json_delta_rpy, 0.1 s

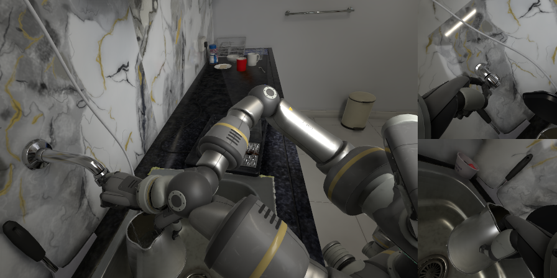R 799 -265 52, 1 -2 -100, 97 -25 2, 0, tips 12 32 104, 15 44 104, 3 42 105, -11 42 103, -23 56 91. L 883 -269 236, 45 -38 -81, -62 52 -59, 0, tips 28 -65 79, 24 -83 104, 4 -34 54, -8 -32 49, -18 -31 46. Camera 790 103 588, -26 -79 -56, -93 35 -7

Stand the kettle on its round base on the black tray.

{"right": {"position": {"x": 0.0, "y": -0.1, "z": 0.0}}, "left": {"position": {"x": 0.0, "y": -0.1, "z": 0.0}, "index": {"index_x": -1.0, "index_y": 0.1, "index_z": 0.3}}}
